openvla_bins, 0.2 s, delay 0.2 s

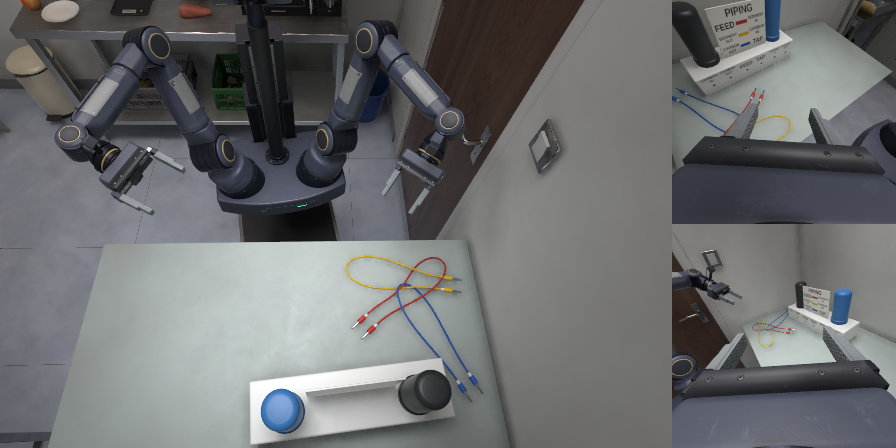R -391 -80 865, 89 46 0, -43 82 -37, 110. L 161 -60 972, -54 82 18, -79 -57 22, 73. Base. Camera 1130, 4 -47 -88

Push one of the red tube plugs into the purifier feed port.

128 128 128 128 128 128 255 125 164 126 138 138 129 127 128 128 128
